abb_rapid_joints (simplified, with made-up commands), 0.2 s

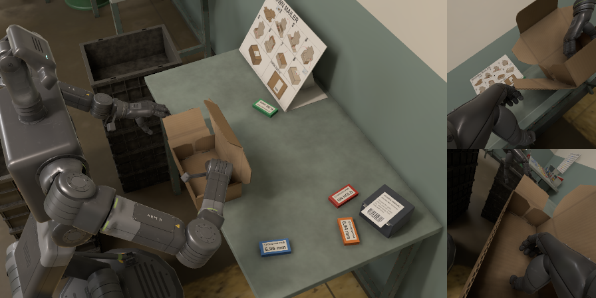R joints 56 29 -84 86 74 -41 -23, 437 -16 17, 2 -1 -100, 26 97 0, 55, tips 15 13 124, 21 84 125, 5 82 125, -12 83 122, -27 86 109. L joints -28 57 -14 117 -38 -15 88, 356 294 45, 46 -17 -87, -85 19 -49, 69, tips 15 -4 125, 21 -89 126, 4 -89 126, -13 -90 122, -28 -91 108. Torso joints 374. Base. Camera 72 -1005 1415, 25 60 -76, 91 -41 -3
T_ROB_R: MoveAbsJ [55.8,29.0,-84.4,86.1,73.5,-41.5,-23.2], v10, fine, tool0;
T_ROB_R: g_MoveTo 54.7;
T_ROB_R: Set_thumb [15.2,13.3,123.9];
T_ROB_R: Set_index [21.2,84.3,124.8];
T_ROB_R: Set_middle [4.5,81.6,124.7];
T_ROB_R: Set_ring [-12.1,83.2,122.0];
T_ROB_R: Set_little [-27.4,85.8,109.4];
T_ROB_L: MoveAbsJ [-28.4,57.4,-14.2,116.8,-37.8,-15.3,87.5], v10, fine, tool0;
T_ROB_L: g_MoveTo 69.4;
T_ROB_L: Set_thumb [15.3,-4.4,124.8];
T_ROB_L: Set_index [21.2,-89.0,125.6];
T_ROB_L: Set_middle [3.7,-88.7,125.5];
T_ROB_L: Set_ring [-12.8,-90.0,121.6];
T_ROB_L: Set_little [-27.6,-91.3,108.5];
Set_torso [373.8];
Set_base [0.0,0.0,0.0];

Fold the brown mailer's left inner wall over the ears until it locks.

T_ROB_R: MoveAbsJ [55.2,29.0,-84.8,85.5,73.3,-41.2,-23.6], v40, fine, tool0;
T_ROB_R: g_MoveTo 56.2;
T_ROB_R: Set_thumb [15.4,11.9,124.7];
T_ROB_R: Set_index [21.3,83.3,125.0];
T_ROB_R: Set_middle [4.4,81.4,124.9];
T_ROB_R: Set_ring [-12.1,82.7,121.9];
T_ROB_R: Set_little [-27.3,84.9,109.3];
T_ROB_L: MoveAbsJ [-31.0,45.2,-9.4,118.2,-47.4,-11.3,86.9], v300, fine, tool0;
T_ROB_L: g_MoveTo 69.8;
T_ROB_L: Set_thumb [15.4,-4.1,124.7];
T_ROB_L: Set_index [21.2,-89.1,125.6];
T_ROB_L: Set_middle [3.7,-88.8,125.6];
T_ROB_L: Set_ring [-12.8,-90.1,121.7];
T_ROB_L: Set_little [-27.4,-90.9,109.0];
